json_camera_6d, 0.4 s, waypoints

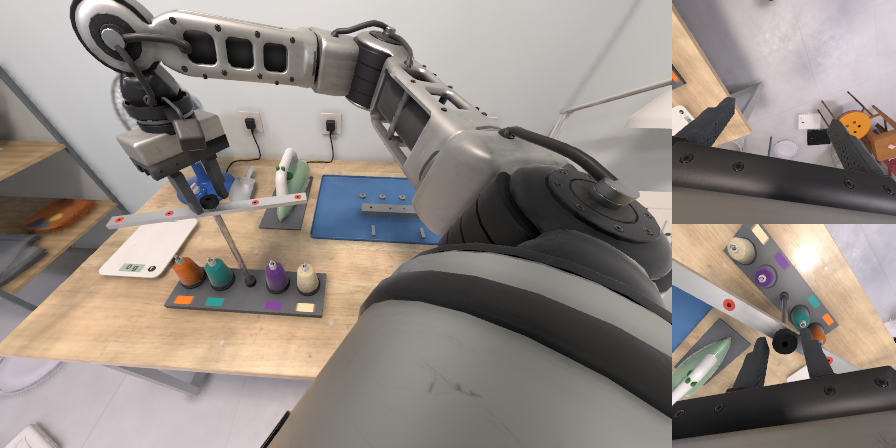R -212 -43 372, 0 71 71, -54 60 -59, 38. L -510 186 -10, 0 71 71, -63 55 -55, 110. Base. Head -51 45. Camera 520, 0 -71 -71
{"right": {"position": [-0.212, -0.043, 0.372], "rotation": [0.842, 0.382, -0.381, -0.540, 0.596, -0.595], "gripper": 0.038}, "left": {"position": [-0.510, 0.186, -0.010], "rotation": [0.776, 0.446, -0.445, -0.630, 0.550, -0.548], "gripper": 0.110}, "base": [0.000, 0.000, 0.000], "head": [-0.889, 0.787]}

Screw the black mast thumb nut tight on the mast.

{"right": {"position": [-0.212, -0.043, 0.372], "rotation": [0.842, 0.382, -0.380, -0.539, 0.596, -0.595], "gripper": 0.000}, "left": {"position": [-0.510, 0.186, -0.010], "rotation": [0.776, 0.446, -0.445, -0.630, 0.550, -0.548], "gripper": 0.110}, "base": [0.000, 0.000, 0.000], "head": [-0.889, 0.787]}
